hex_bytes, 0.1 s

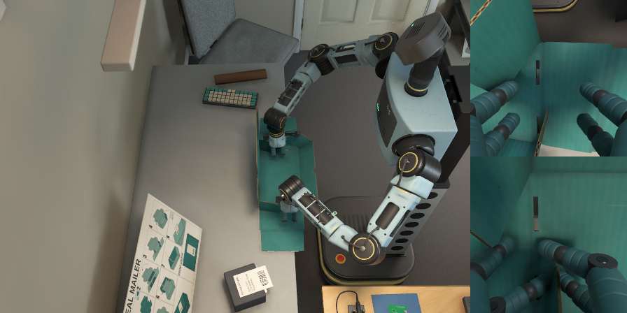R 100 1591 1073, 8 100 3, 0 3 -100, 23, tips 19 -41 135, 19 -2 126, -19 12 129, -19 -4 123. L 122 1557 791, 0 99 17, -1 17 -99, 58, tips 18 38 131, 19 -36 131, -19 -38 131, -19 38 131. Base. Camera 2409, -4 83 55, 100 5 0

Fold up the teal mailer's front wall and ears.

7FF7FC801800800800ED980080080080080080080080080080080080083D7AF80C800800800752800800800800800800800800800800800800800800800
